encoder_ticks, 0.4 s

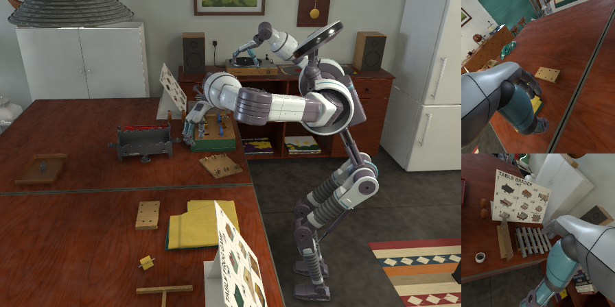R joints 14 76 50 120 69 -99 37, 528 -598 411, 0 1 -100, 91 -40 0, 119, tips 22 -30 142, 30 146 143, 6 147 144. L joints 148 55 -113 124 77 -107 132, 627 301 316, 0 0 -100, -36 -93 0, 59, tips 21 -18 153, 34 -98 154, 9 -98 154. Torso joints 419. Base. Camera 221 1829 1069, 14 -87 -47, -99 -17 1
2209,2914,2612,3413,2831,927,2473,119,22,-30,142,30,146,143,6,147,144,3726,2670,757,3461,2921,826,3548,59,21,-18,153,34,-98,154,9,-98,154,419,0,0,2048

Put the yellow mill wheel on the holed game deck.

2209,2916,2611,3412,2831,926,2473,119,22,-30,142,30,146,143,6,147,144,3740,2763,719,3376,2895,786,3543,60,21,-17,153,34,-98,154,9,-98,154,419,0,0,2048
